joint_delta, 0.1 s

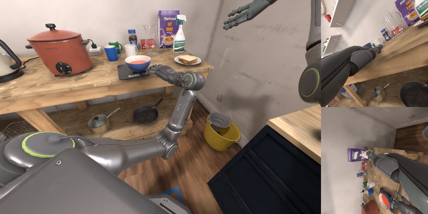R joints 97 15 42 65 -76 101, 854 74 337, 0 100 7, 71 5 -70, 41, tips 81 105 103, 39 158 129, 7 170 134, -26 160 129, -54 130 116. L joints 46 -10 113 -82 -101 24, 641 308 -19, 22 57 -79, -30 -74 -61, 28, tips 82 -104 103, 37 -145 136, 7 -155 144, -24 -146 138, -52 -123 119. Torso joints 447. Camera 130 39 303, 66 35 -67, 47 -89 0

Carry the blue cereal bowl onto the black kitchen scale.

R500500500500500500501t500500500i500503496m500500500r500500500l499504496 L498523507520491496500t500500500i500500500m500500500r500500500l500500500
